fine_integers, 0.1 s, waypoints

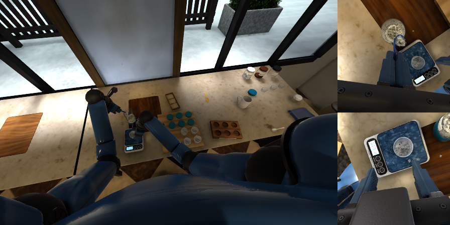R 461 139 159, 7 42 -91, 98 -17 0, 66. L 592 227 264, 29 -15 -95, -71 -70 -10, 6. Base. Head -10 57. Camera 101 -13 922, 53 -10 -84, -18 -98 0
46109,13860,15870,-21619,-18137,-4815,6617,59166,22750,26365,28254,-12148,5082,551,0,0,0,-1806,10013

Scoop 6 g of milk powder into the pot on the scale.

46032,13884,15922,-21625,-18147,-4829,6617,55278,22257,25202,27974,-11994,5693,0,10,-32,3,-1806,9861
